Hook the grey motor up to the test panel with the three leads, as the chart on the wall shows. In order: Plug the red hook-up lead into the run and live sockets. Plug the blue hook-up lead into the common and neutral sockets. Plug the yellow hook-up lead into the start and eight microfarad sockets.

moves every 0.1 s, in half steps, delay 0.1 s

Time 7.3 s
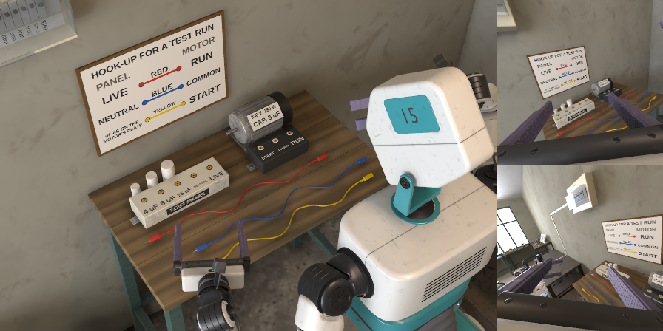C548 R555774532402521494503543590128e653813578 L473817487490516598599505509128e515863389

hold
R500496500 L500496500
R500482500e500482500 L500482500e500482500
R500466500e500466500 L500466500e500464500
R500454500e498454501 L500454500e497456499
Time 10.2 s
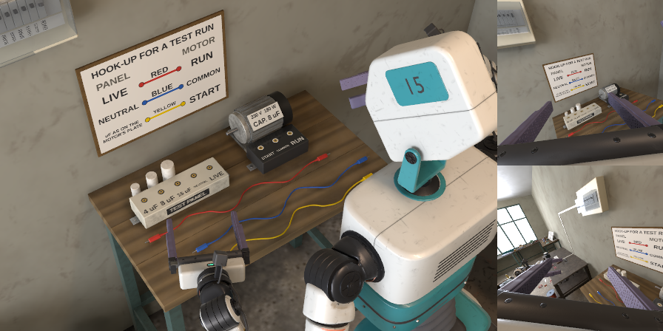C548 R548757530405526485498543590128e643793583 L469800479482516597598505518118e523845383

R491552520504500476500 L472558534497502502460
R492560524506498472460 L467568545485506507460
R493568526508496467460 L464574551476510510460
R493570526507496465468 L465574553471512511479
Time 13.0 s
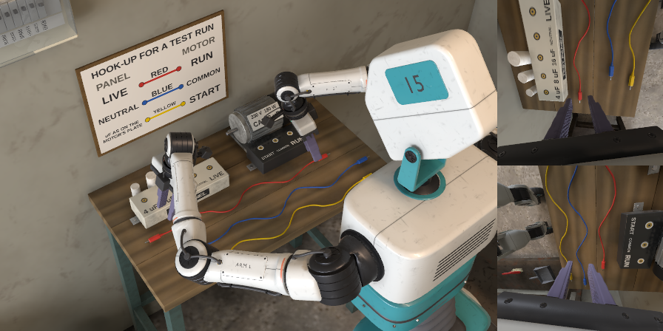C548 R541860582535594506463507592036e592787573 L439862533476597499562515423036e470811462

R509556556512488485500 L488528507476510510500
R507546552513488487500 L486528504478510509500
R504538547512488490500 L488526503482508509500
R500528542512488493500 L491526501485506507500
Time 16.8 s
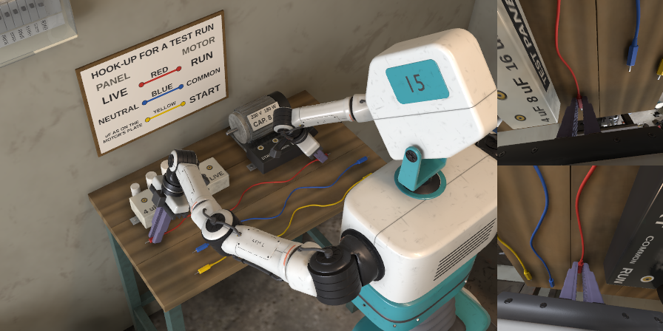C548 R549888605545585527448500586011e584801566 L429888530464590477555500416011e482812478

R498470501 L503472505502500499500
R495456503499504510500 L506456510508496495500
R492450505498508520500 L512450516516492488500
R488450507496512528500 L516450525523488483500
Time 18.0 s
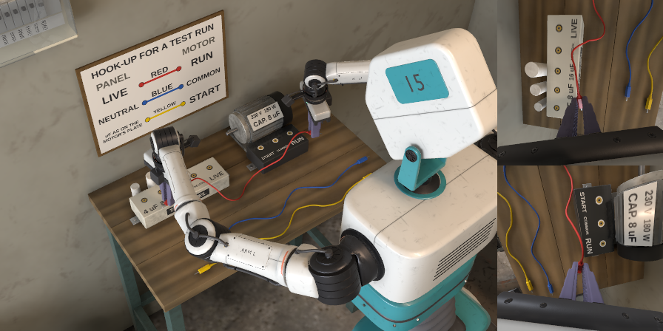C548 R541865610498599517475483595011e616785582 L441865550495598518574515435011e474810468

R479482511495514534500 L529484546529488482500
R481486512496514535500 L531484546528488480500
R481486512496514535500 L532486548528486480500
R480486513496514535500 L531488546529486482500
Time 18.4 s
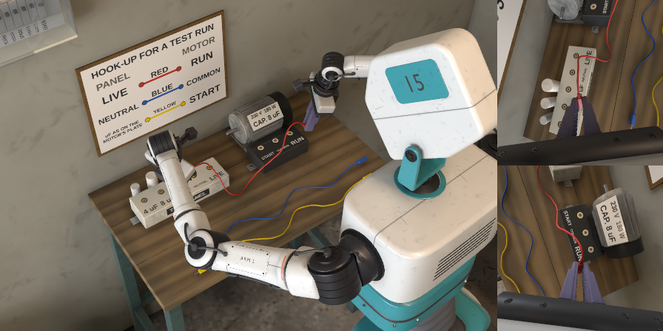C548 R536861613474595515491482598011e627787584 L448862560506592539583517447011e474814466

R480488513496514535500 L530490545531486481500
R480490513495514534500 L530490545531486481500
R481492512497514533500 L530492545529486482500
R480494510498514534500 L529496546529488482500
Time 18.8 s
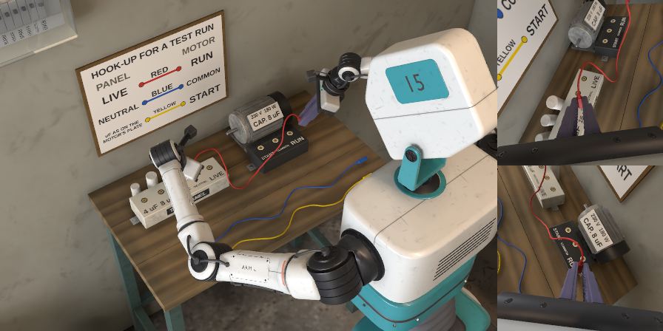C548 R532858615452586517506485599011e637791584 L455859570513580559590515460011e476822462

R481496512496514535500 L529498543531488481500e525544491
R483500511495514534500 L528500541529486482500e530546491
R485502510497514533500 L525502536527486483500e528542492
R486506508499512529500 L522504531524490485500e526536493
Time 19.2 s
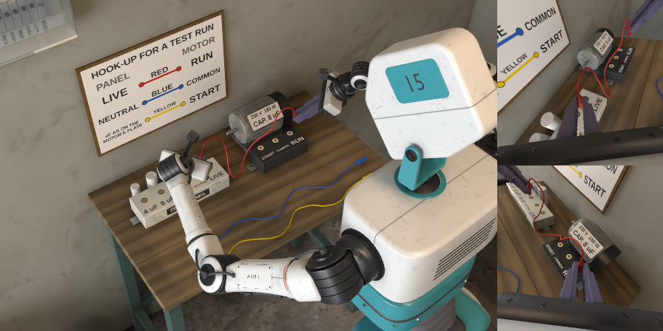C548 R528858618433572521520491597011e644796582 L461859579517563576596509472011e482831460

R488506507499510524500 L516506525522490486500
R492508505498510523500 L513508520519490488500
R493510504498508520500 L511510517515492490500
R495512503498506515500 L508512514514494492500
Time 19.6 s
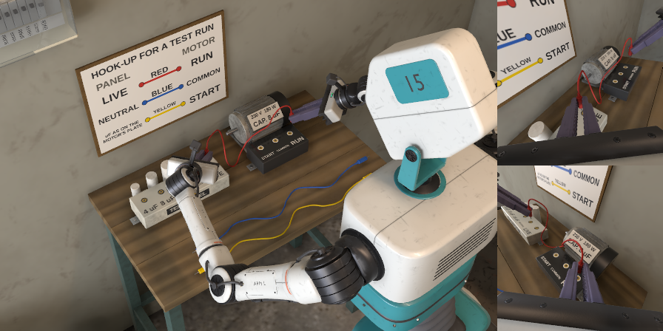C548 R525859619423559526529497596011e647802580 L465860585516548586598503480011e487837459

R495512503499506513500 L508514509510496494500
R496514500 L503512505505498497500
R498514501 L502514503
R500508500 L501510502
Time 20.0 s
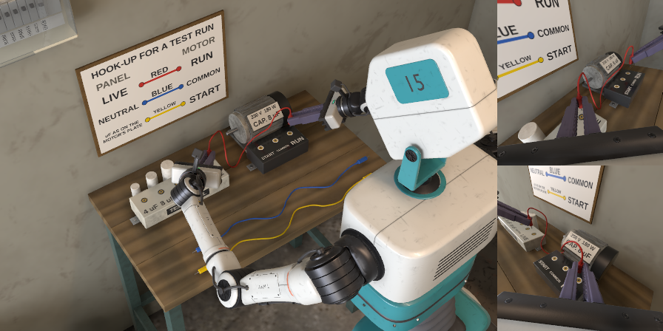C548 R524862620420553528533500595011e647806579 L466863586516542589599500483011e490839460

hold
hold
R500514504 L497508499
R503526508 L494518499
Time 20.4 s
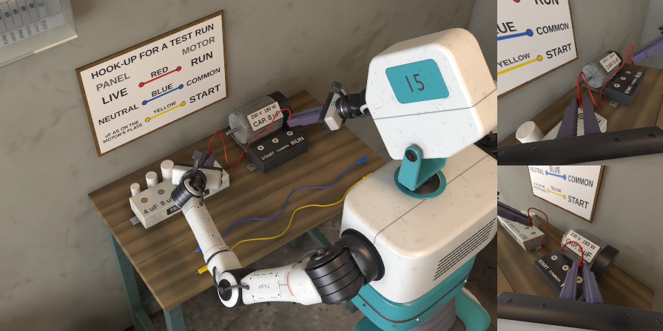C548 R524863620420553528533500595011e647806579 L466864587516542589598500483011e490839460

R501526506e491504501 L496520500
R499518503e494500501 L498518501
R500512500 L500514500
R500512500 L500510500
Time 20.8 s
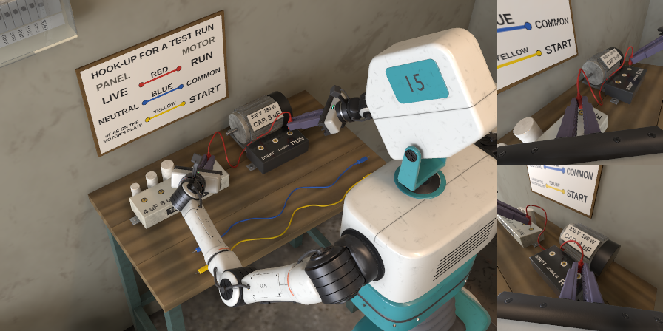C548 R524868621420553528533500595011e646807579 L465868587516542589598500483011e491840460

R500512500 L500510500
R500512500 L500512500
R503512501 L499512498
R503514501501500497500 L502514499497500499500
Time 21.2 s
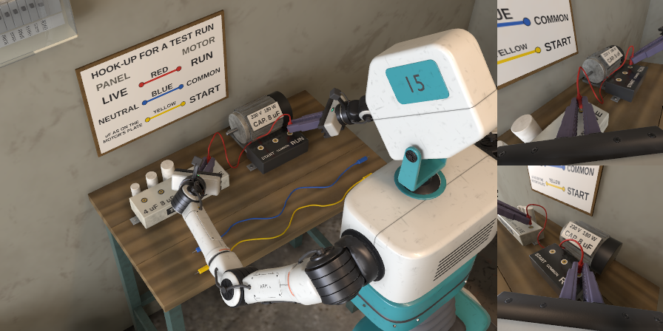C548 R524870621419553528532500595011e645808579 L465870587515542590599500483011e491840461

R503514501 L502514499
hold
hold
hold
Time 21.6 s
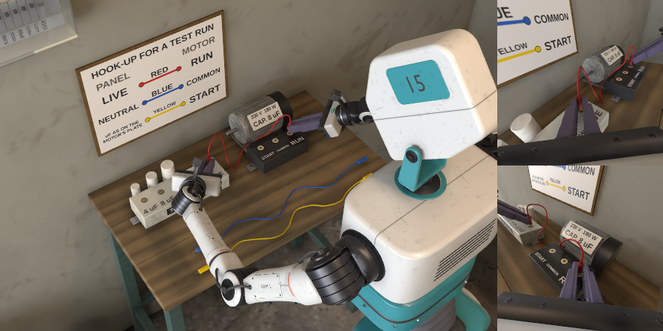C548 R524871621420553528532499595011e645809579 L465871587515542589599500483011e491840461

hold
R503516501498500497500 L501514497
R504524500 L501524497496500500500
R504530500 L501532497
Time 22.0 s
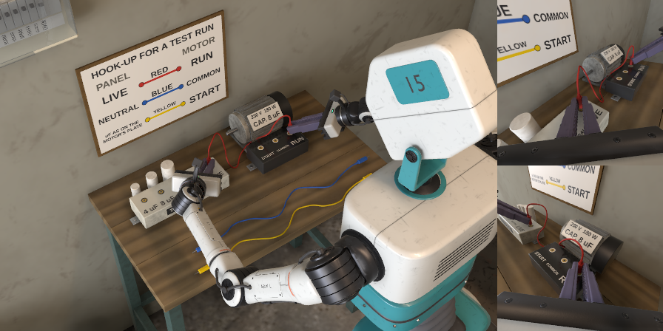C548 R524871621419553527532500595011e645808579 L465871587515542590599500483011e492840461

R504536500497502492500 L500536496493502500500
R504540500 L500538496
R504540500 L500540496491500501500
hold
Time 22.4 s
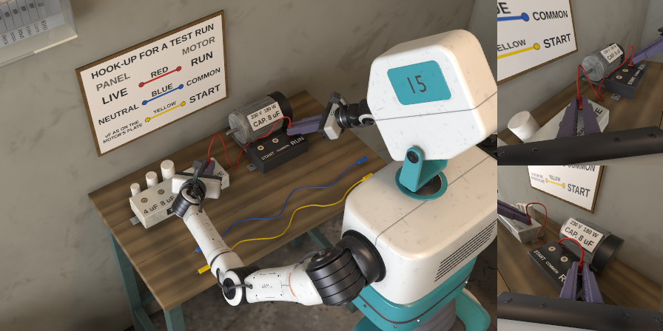C548 R524873621419552528533499595011e644810579 L465873587516541590599500483011e492840462

R506532499
R504524500 L501524497
R504516500496500493500 L501516497493502500500
R504514500497500495500 L501514497
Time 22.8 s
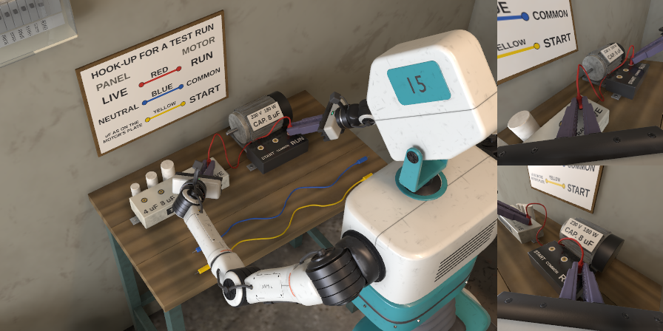C548 R524873621420553528533500595011e644810579 L465873587515542590599501483011e492840461

hold
hold
R502504499499500498500 L501504497497500499500
R502496499 L502496499
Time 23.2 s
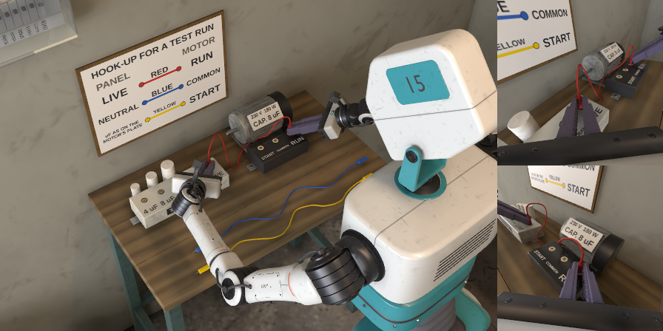C548 R524873621420553528532500595011e645810579 L465873587515542589599500483011e492840461

R502494499 L502494499500500500500
R502494499500500500500
hold
hold
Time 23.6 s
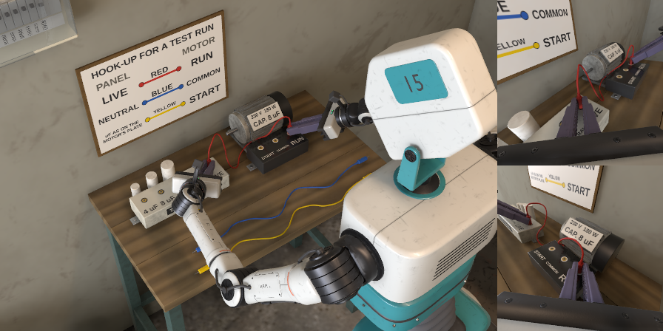C548 R524872621420553527532500595011e645809579 L465873587515542589599500483011e492840461

R502498499 L502498499500500500500
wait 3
R500500500 L500500500
hold
hold
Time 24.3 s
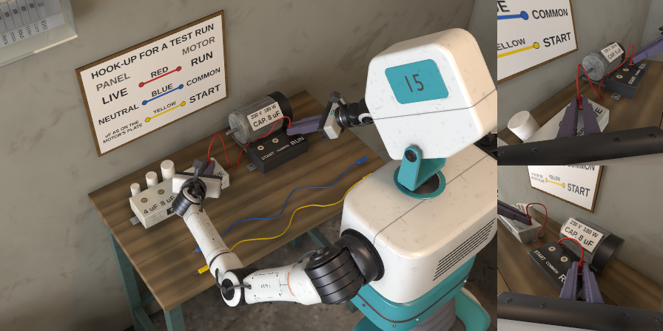C548 R524872621420553527532500595011e645809579 L465873587515542589599500483011e492840461

hold
R500500500500500500513 L500500500500500500513
hold
hold
hold
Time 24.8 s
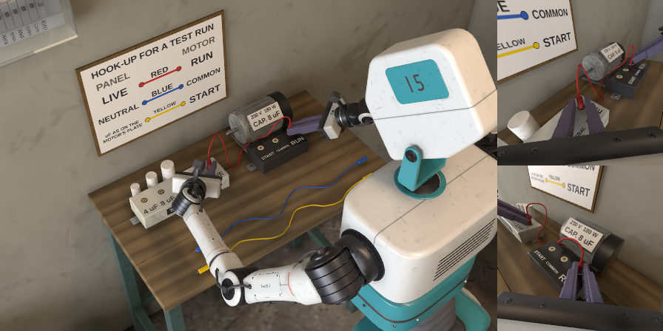C548 R524872621420553527532500595011e645809579 L465873587515542589599500483024e492840461

hold
hold
R503496498 L501496497
R513486494 L500488486
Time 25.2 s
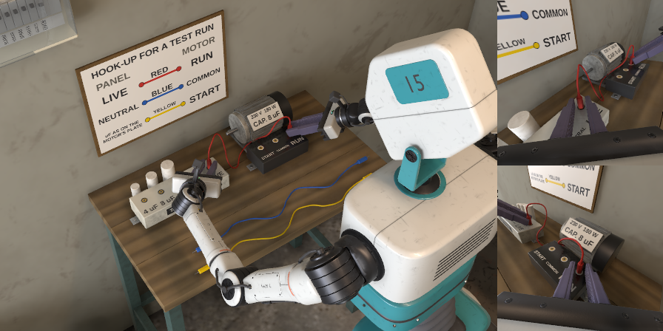C548 R524872620420553527532500595024e645809579 L465872586515542589599500483024e491840461

R525478491501500497500 L497480473498502501500
R535474485500496493500 L496478460495504503500
R539474480501494487500 L498476452490506506500
R540476477502490477500 L501478445481510512500
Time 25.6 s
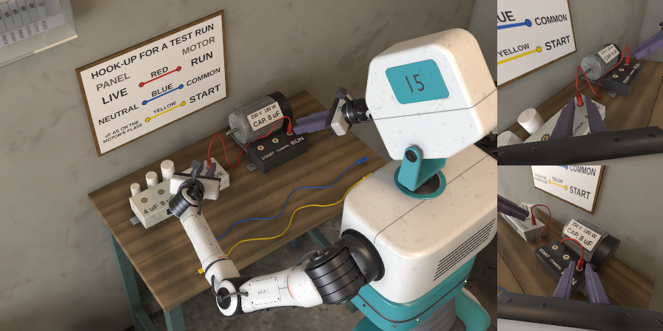C548 R532867618422557526530497595024e652804578 L464867578516547587598502481024e488841453

R542480476504486469500 L504482446475512516500
R539486476505484466500 L503484448473514517500
R536490475502484466512 L502486451471514518512
R536492478502484466500 L504490453470514516500
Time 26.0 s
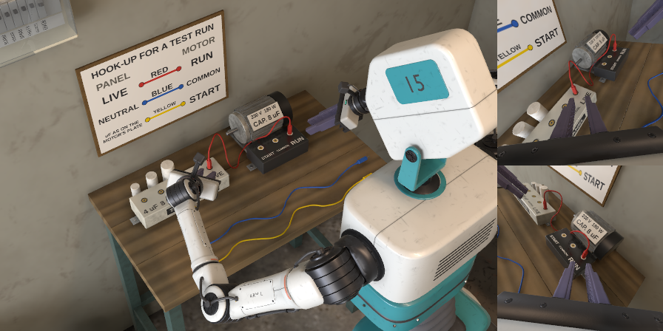C548 R540863612435574521518488598024e655796580 L465864567516565574595510470024e480835447

R534494479502484466500e486466508 L505492455470514516500
R532496480503484467500e482468509 L505494455471514518500
R529496479505484466500e475478509 L506494456473514517500
R529498479504486465500 L504496457473514517500
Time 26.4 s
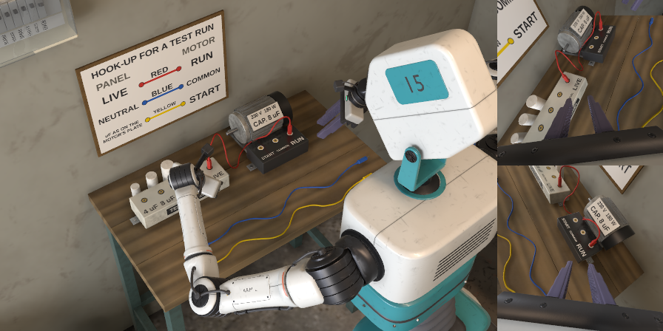C548 R548862608454587516502483598036e651790581 L466862556513581557589515458036e475828448

R529498482505486466500 L505498459471514518500
R529502482503484467500 L506500461471514518500
R527504483502484466500 L504500462470514516500
R527504483504486465500 L504502462470514516500
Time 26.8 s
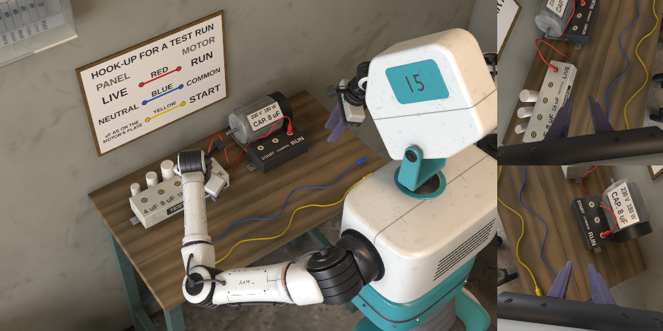C548 R554862604476596515486481597036e644786583 L467862547506593536582516445036e472822452

R527506483505486466500 L504504462471512518500
R526506486505486466500 L504504462471512518500e502488525
R526508486503486467500 L504506465471514518500
R526510486503484467500 L503510467473514517500
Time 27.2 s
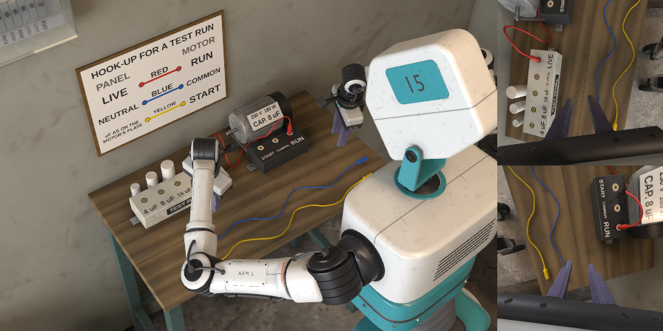C548 R560863600499599517470484594036e635784584 L468863539495599515574514434036e472818457

R526512489505484466500 L502510466473514517500e499480522
R526514489505486466500 L500512467473512517500e495470522
R524516490504486469500 L501514471473512517500e495468522
R521516492504488472500 L500514474475512516500e498472523
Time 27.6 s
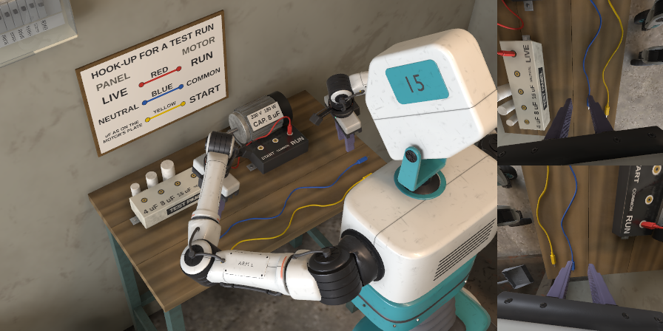C548 R566866597521595521456490589036e625784584 L468866532482598496565509425036e471813461

R520516494503488475500 L498514478478510514500e500474523
R518516496502490477500 L497516480481508512500e501476521
R515518498502492480500 L498516485485508510500e502480518
R513516501503492482500 L497516488486506508500e503486517
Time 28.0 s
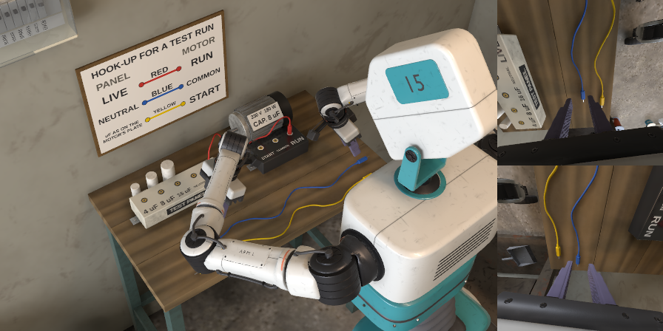C548 R570870597536590525448497585036e617785583 L468869527472594483559503419036e471808465

R511514503503494486500 L496516490490504506500e504492514
R511516503502496492500 L495516492492504503500e503496508
R509516504500498496500 L494514494e499494503
L496508498498500501500e499494503
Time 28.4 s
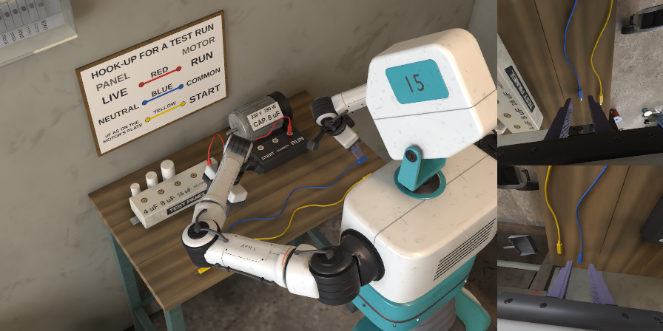C548 R573874597542586528445500584036e614787582 L467873526468592478557500418036e472806467

R500502500
hold
hold
R508512505500500500492 L495514496500500500492
R516524511 L489528490
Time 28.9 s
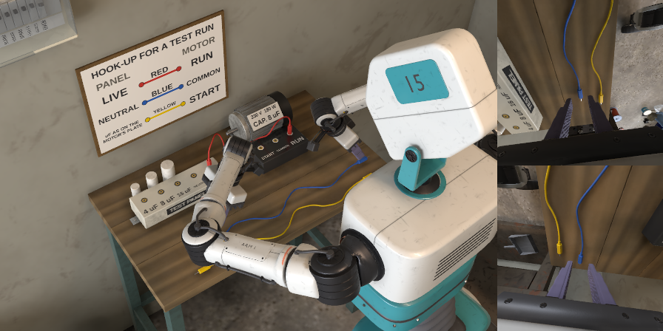C548 R573874597542586528445500584036e614788582 L467873526468592478557500418036e472806467

R520532513 L484538489
R518536514501500502500 L482540490502500499500
R517536513 L485540488
R514532510 L490534492
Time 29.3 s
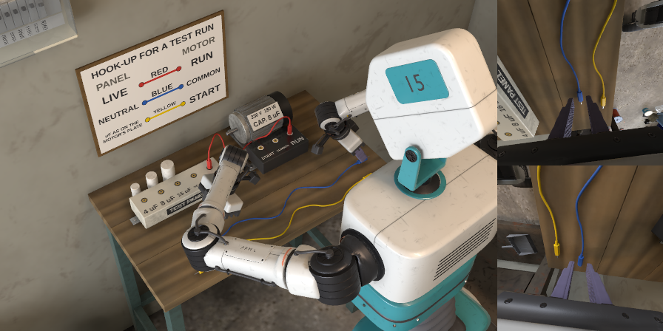C548 R577881600542586528445500584028e617791582 L463882523468592478557500418028e471809464

R509528506500502500500 L492528495
R505522504 L495524496
R503516501 L497516499
R500510500 L500510500
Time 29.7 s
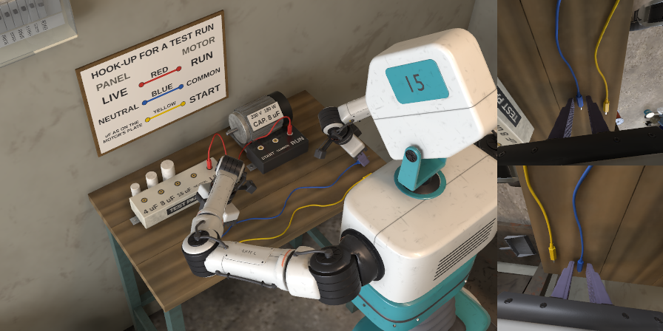C548 R579887602542586527446500584028e617794582 L462888522468592478557500418028e472811464

R500506500
L502506499500498500500
R500504500500500500472 L500506500500498500472
hold
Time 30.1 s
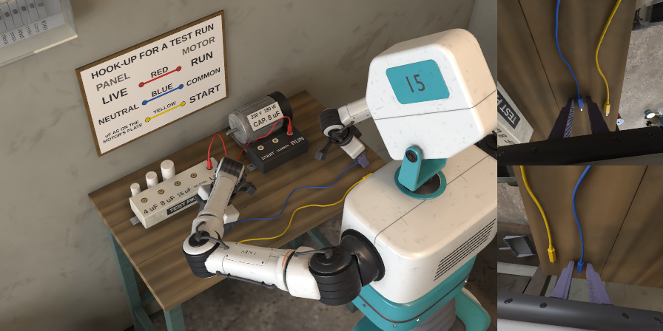C548 R579888602542586527446500584028e616794582 L462888522468592478558500418028e472811464

hold
hold
R499504503
hold
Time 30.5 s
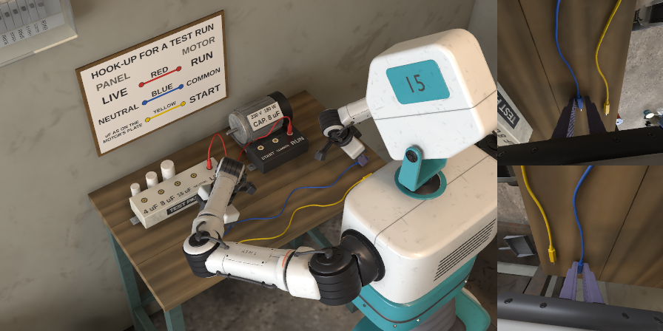C548 R579888601543586527446500584011e616794582 L462888522469592477558500418012e472811464

hold
hold
R498490501 L499492503
R495474503499500503500 L499476506502500499500
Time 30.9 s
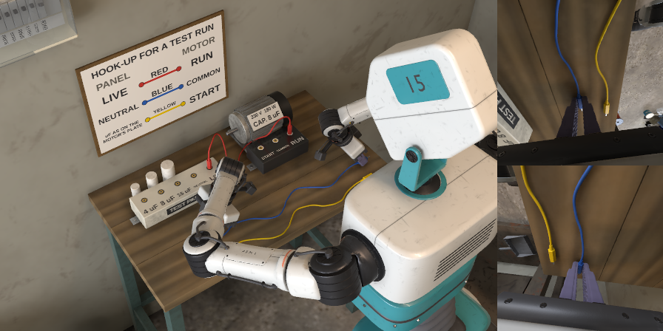C548 R579887602542586527446500584011e617794582 L462888522468592478558500418011e472811464

R489458502498502508500 L499460510507496496500
R484452501498506515500 L498452515514494492500
R474454504495510522500 L498452523520490487500
R465456505494510528500 L496456531526486486500
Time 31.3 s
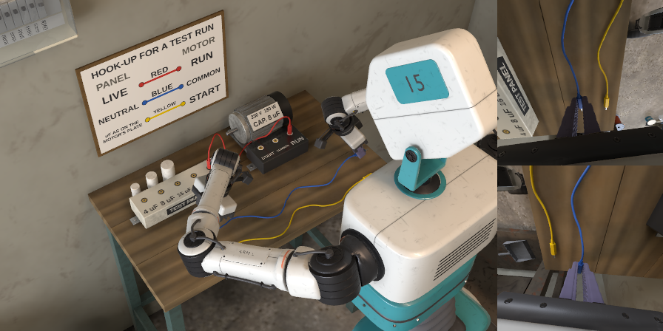C548 R575877602533591524450496586011e622788583 L461878526475596486561505421011e469807461

R459460507493512530500 L496462535528486485500
R455464507494512532500 L496466538528486485500
R453468508494512532500 L495470541528486485500
R453472508494512532500 L495474541528486485500
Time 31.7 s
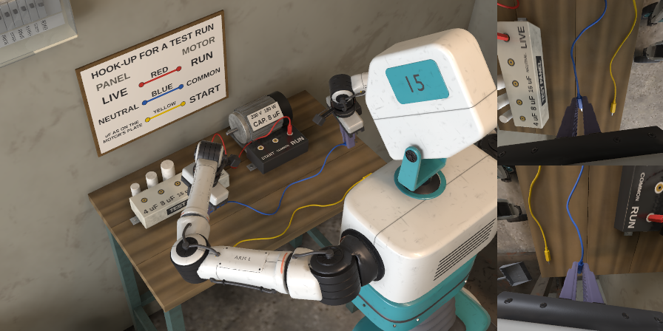C548 R565869604513598517460489591011e629785584 L460870534487599505571513431011e466805456

R450476507494512532500 L495476541528486485500
R450478507494512532500 L494478544528486485500
R450480507494512532500e519498500 L494482544530486484500
R450482510495512534500 L496484543530486484500
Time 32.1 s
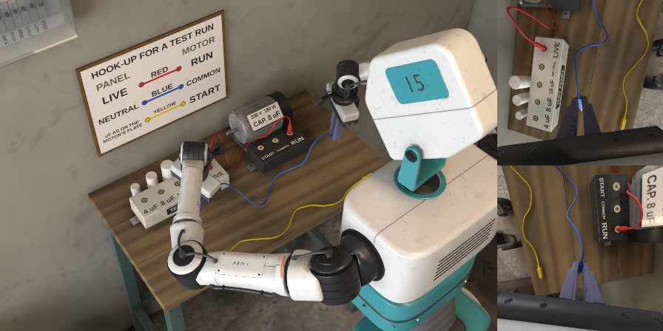C548 R554864605490599513472485595011e634785584 L459865544497597525580517442011e465807452

R449482509495512534500 L494484544528486485500
R449486509494512532500 L495484545528486485500
R449486509494512532500 L494486544528486485500
R450488507494512532500 L496488543528486485500
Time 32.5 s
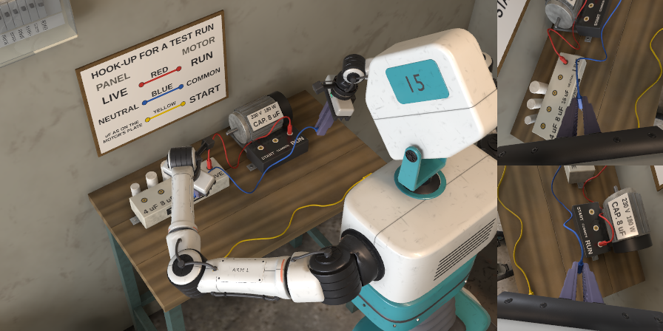C548 R543860607467594510485484598011e638788584 L458862553505589545588518455011e466810449

R450488507494512532500 L494490544531486485500
R450490507494512532500 L494492544531486485500
R450492507495512534500 L494492544528486485500
R451494509495512534500 L496492543528486485500
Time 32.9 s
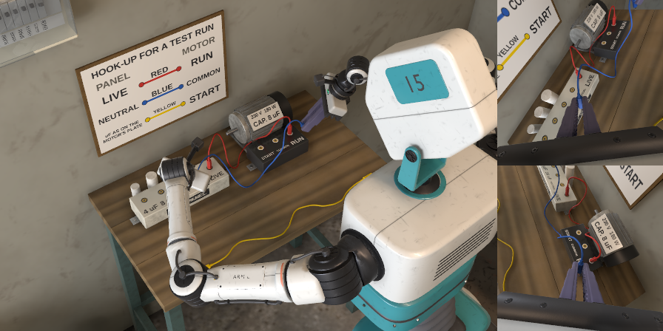C548 R532858609446584510498486599011e640792583 L457860563509576565594516469011e467815446

R453496508494512532500 L498496542528486485500
R455498507494512532500 L496498538528486485500
R457500506496512531500 L496500535528486485500
R464502506496512528500 L497504533526488486500
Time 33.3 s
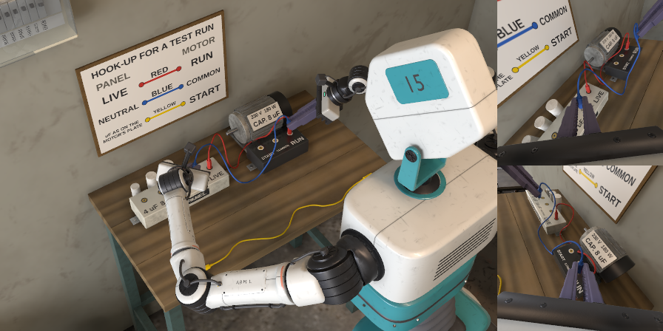C548 R521858611429569513510492599011e641798582 L456859572509559580598509482011e470822445

R470504505496510524500 L496506528523488488500
R474506504495508522500 L496506524520490490500
R479508504497508521500 L498508520518492491500
R483510503499506517500 L500510514516492492500
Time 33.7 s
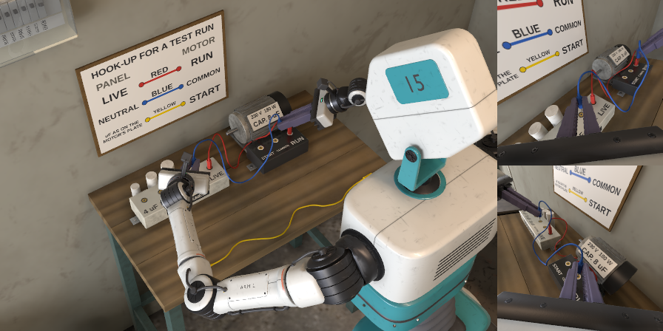C548 R515859612419556516518497598011e641804581 L455860577507545589600503490011e474828446

R487512501499504513500 L499512510513494494500
R491512501498504508500 L498512508508496495500
R494512501499502506500 L500514504503496498500
R497514499 L499512503
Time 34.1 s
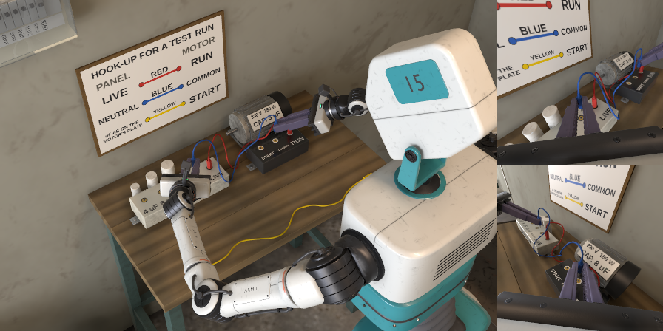C548 R513861612415550518520500598011e640807580 L455863579505539592600500495011e477832446

L498508501
hold
R498500501
hold
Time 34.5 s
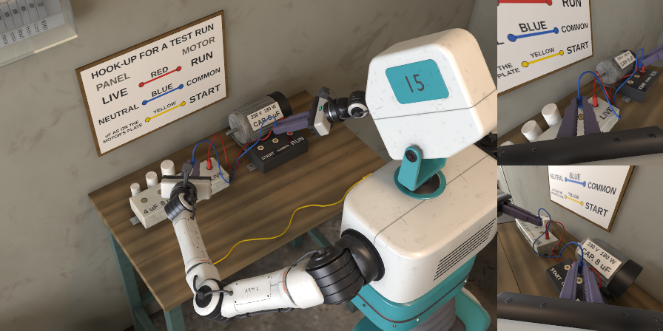C548 R513863612415550518520500598011e640808580 L455864579505539592600500495011e478832447

R500502500 L500502500
R500512504e494498501 L497508499
R501524509e491500501 L496516500
R499524506e488506500 L497520502
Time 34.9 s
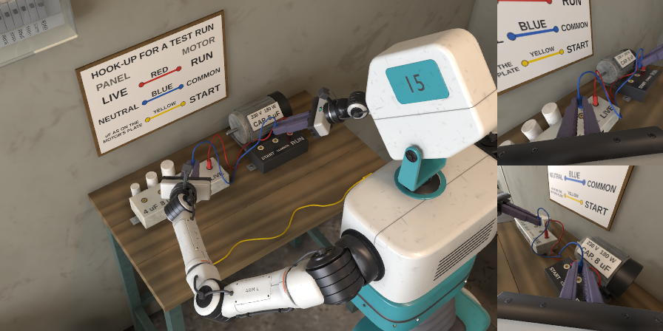C548 R513865613415550518520500598011e639808580 L454866579505539592600500495011e478833447

R498520501e494506499 L498518501
R500516500 L499514498
R501512502 L499512498
R500512500 L500510500
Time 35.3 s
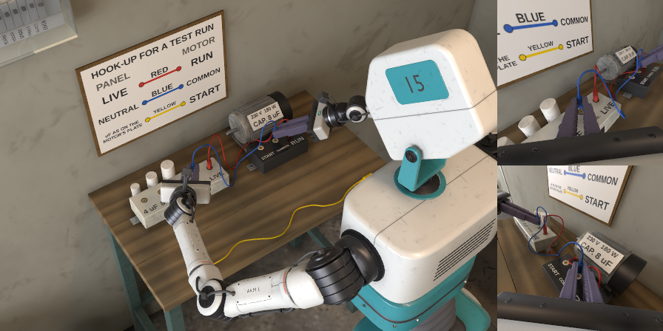C548 R513869613415550518520500598011e637809580 L454869579505539592600500495011e480834448

R500512500 L500510500
R502516499499500498500 L500514500
R502520499 L502518499497502499500
hold
